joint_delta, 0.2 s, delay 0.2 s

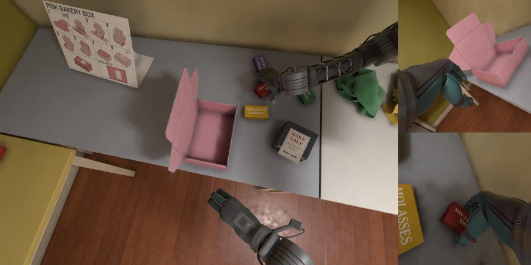R joints -5 13 -30 108 -31 -100 67, 387 -218 807, -18 -18 -97, 70 -71 0, 80, tips 15 -1 124, 21 94 125, 4 94 125, -12 95 122. L joints 2 69 -29 113 50 -17 9, 507 290 932, 32 -17 -93, -80 47 -37, 49, tips 15 -15 124, 21 -79 125, 4 -79 125, -13 -79 122. Torso joints 673. Base. Camera 541 273 1545, 14 -29 -95, -98 -18 -9

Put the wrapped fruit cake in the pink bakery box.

R499498501493498504506500t500500500i500500500m500500500r500500500 L500500500500500500500501t500500500i500500500m500500500 B500500500
